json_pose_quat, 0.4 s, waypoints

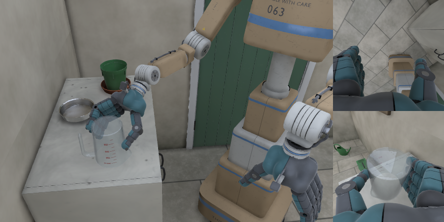R 782 -295 1009, 88 13 -47, 19 -98 8, 102, tips 0 -68 180, 43 60 184, 14 60 184, -14 60 184, -43 60 184. L 654 241 991, 0 0 -100, 0 -100 0, 156, tips 0 97 180, 43 -93 183, 14 -93 183, -14 -93 183, -43 -93 183. Camera 1211 296 1626, -63 -51 -59, -63 78 0
{"right": {"position": [0.782, -0.295, 1.009], "rotation": [0.013, -0.850, -0.101, -0.516], "gripper": 0.102, "thumb": [0.000, -0.068, 0.180], "index": [0.043, 0.060, 0.184], "middle": [0.014, 0.060, 0.184], "ring": [-0.014, 0.060, 0.184], "little": [-0.043, 0.060, 0.184]}, "left": {"position": [0.654, 0.241, 0.991], "rotation": [0.001, -1.000, 0.000, 0.002], "gripper": 0.156, "thumb": [0.000, 0.097, 0.180], "index": [0.043, -0.093, 0.183], "middle": [0.014, -0.093, 0.183], "ring": [-0.014, -0.093, 0.183], "little": [-0.043, -0.093, 0.183]}}

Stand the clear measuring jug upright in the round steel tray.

{"right": {"position": [0.783, -0.284, 1.027], "rotation": [-0.037, -0.878, -0.195, -0.436], "gripper": 0.087, "thumb": [0.000, -0.054, 0.181], "index": [0.043, 0.054, 0.184], "middle": [0.014, 0.054, 0.184], "ring": [-0.014, 0.054, 0.184], "little": [-0.043, 0.054, 0.184]}, "left": {"position": [0.654, 0.242, 0.991]}}
